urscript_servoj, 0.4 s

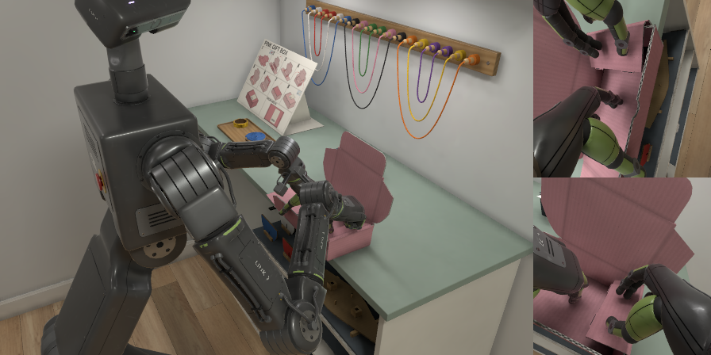R joints 20 29 -37 119 16 -73 51, 462 -89 892, 11 28 -95, 99 3 12, 38, tips 19 22 124, 23 74 125, 6 75 124, -10 40 64, -21 39 58. L joints 39 16 -58 104 25 -93 17, 428 32 852, -7 32 -94, -75 60 26, 96, tips 15 13 123, 23 -103 125, 7 -105 126, -10 -40 66, -22 -39 60. Torso joints 460. Base. Camera -152 -862 1614, 40 76 -51, 88 -48 -2
servoj([0.3501, 0.5046, -0.6512, 2.0847, 0.2742, -1.2694, 0.8939]) # right
rq_move(155) # right
set_thumb([0.019, 0.022, 0.124]) # right
set_index([0.023, 0.074, 0.125]) # right
set_middle([0.006, 0.075, 0.124]) # right
set_ring([-0.010, 0.040, 0.064]) # right
set_little([-0.021, 0.039, 0.058]) # right
servoj([0.6778, 0.2859, -1.0079, 1.8180, 0.4348, -1.6209, 0.3031]) # left
rq_move(0) # left
set_thumb([0.015, 0.013, 0.123]) # left
set_index([0.023, -0.103, 0.125]) # left
set_middle([0.007, -0.105, 0.126]) # left
set_ring([-0.010, -0.040, 0.066]) # left
set_little([-0.022, -0.039, 0.060]) # left
set_torso([0.460])
set_base([0.000, 0.000, 0.0000])

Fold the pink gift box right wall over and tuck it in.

servoj([0.5601, 0.4442, -0.7002, 1.9236, 0.5012, -1.5242, 0.7448]) # right
rq_move(109) # right
set_thumb([0.014, 0.012, 0.124]) # right
set_index([0.023, 0.081, 0.125]) # right
set_middle([0.006, 0.083, 0.125]) # right
set_ring([-0.011, 0.040, 0.066]) # right
set_little([-0.021, 0.039, 0.060]) # right
servoj([0.6801, 0.2728, -1.0258, 1.7681, 0.4516, -1.6471, 0.2873]) # left
rq_move(25) # left
set_index([0.027, -0.092, 0.128]) # left
set_middle([0.006, -0.107, 0.126]) # left
set_little([-0.021, -0.039, 0.060]) # left
set_base([0.000, 0.000, 0.0002])
